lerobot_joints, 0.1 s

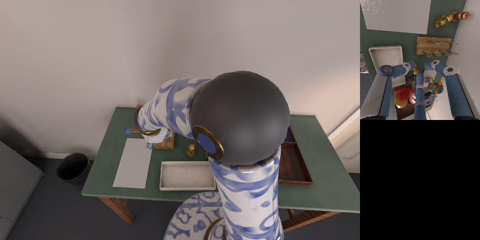R joints -52 14 -13 125 -30 26 94, 432 227 233, 40 -1 -91, 80 -49 36, 23, tips 0 -20 146, 17 9 146, -17 10 146. Torso joints 585. Base. Head -2 50. Camera 18 150 825, 64 -2 -76, -3 -100 0
{"j1.pos": -52.0, "j2.pos": 13.9, "j3.pos": -13.0, "j4.pos": 125.5, "j5.pos": -29.6, "j6.pos": 25.6, "j7.pos": 94.3, "grip.pos": 16, "thumb_x.pos": 0.0, "thumb_y.pos": -19.9, "thumb_z.pos": 146.4, "index_x.pos": 16.9, "index_y.pos": 9.3, "index_z.pos": 146.4, "middle_x.pos": -16.9, "middle_y.pos": 9.9, "middle_z.pos": 146.2, "t1.pos": 585.4, "forward.pos": 0.0, "left.pos": 0.0, "turn_left.pos": 0.0, "pan.pos": -1.7, "tilt.pos": 49.9}

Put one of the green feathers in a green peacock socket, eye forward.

{"j1.pos": -52.1, "j2.pos": 13.8, "j3.pos": -13.0, "j4.pos": 125.6, "j5.pos": -29.8, "j6.pos": 25.6, "j7.pos": 94.5, "grip.pos": 16, "thumb_x.pos": 0.0, "thumb_y.pos": -19.7, "thumb_z.pos": 146.3, "index_x.pos": 17.1, "index_y.pos": 9.6, "index_z.pos": 146.5, "middle_x.pos": -17.2, "middle_y.pos": 10.2, "middle_z.pos": 146.3, "t1.pos": 585.4, "forward.pos": 27.3, "left.pos": 13.9, "turn_left.pos": -3.0, "pan.pos": -1.7, "tilt.pos": 49.8}
